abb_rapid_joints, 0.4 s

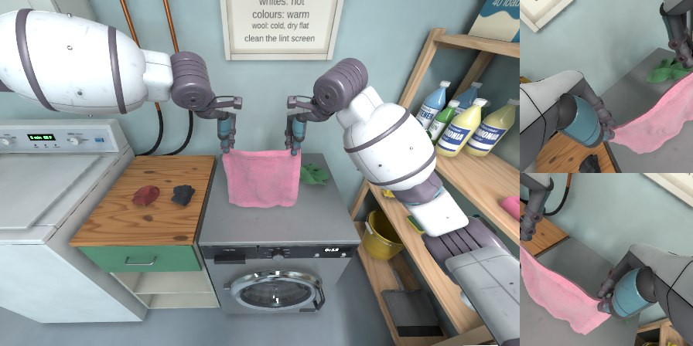R joints 67 31 -34 113 44 -100 39, 704 -105 1166, -2 9 -100, 98 18 -1, 0, tips 21 45 154, 32 63 155, 6 62 155. L joints 131 43 -116 113 69 -58 69, 706 101 1173, 0 0 -100, -99 17 0, 0, tips 20 -45 154, 30 -61 154, 6 -60 153. Torso joints 531. Base. Head 0 40. Camera 160 0 1517, 76 0 -64, 0 -100 0
T_ROB_R: MoveAbsJ [67.4,30.8,-33.9,113.1,44.0,-99.9,38.8], vmax, fine, tool0;
T_ROB_R: g_MoveTo 0.0;
T_ROB_R: Set_thumb [21.4,45.1,154.2];
T_ROB_R: Set_index [32.0,62.9,154.6];
T_ROB_R: Set_middle [5.6,61.6,155.2];
T_ROB_L: MoveAbsJ [130.9,43.1,-115.9,113.1,69.1,-57.6,68.8], vmax, fine, tool0;
T_ROB_L: g_MoveTo 0.0;
T_ROB_L: Set_thumb [20.4,-44.7,153.8];
T_ROB_L: Set_index [30.1,-60.6,154.3];
T_ROB_L: Set_middle [6.2,-60.5,152.6];
Set_torso [531.4];
Set_base [0.0,0.0,0.0];
Set_head [0.0,40.1];

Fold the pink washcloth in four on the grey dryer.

T_ROB_R: Set_thumb [24.3,76.8,141.3];
T_ROB_R: Set_index [29.0,46.5,147.2];
T_ROB_R: Set_middle [6.5,52.3,150.2];
T_ROB_L: MoveAbsJ [130.9,43.1,-115.9,113.1,69.1,-57.5,68.7], vmax, fine, tool0;
T_ROB_L: Set_thumb [24.8,-75.0,141.6];
T_ROB_L: Set_index [28.4,-41.8,146.0];
T_ROB_L: Set_middle [6.7,-55.0,149.7];
